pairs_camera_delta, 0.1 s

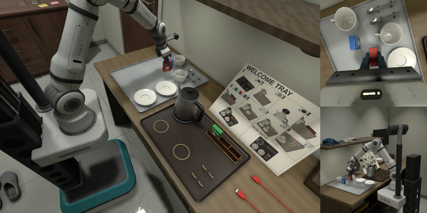R 44 -268 987, 26 53 80, 35 73 -59, 21. Base. Camera 682, 6 -65 -76

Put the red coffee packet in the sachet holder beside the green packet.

position x=+32 y=+14 z=-51 rotation rx=-0.4 ry=+4.6 rz=+5.3 grip=-1 | base forward=+0 left=+0 turn_left=+0.0
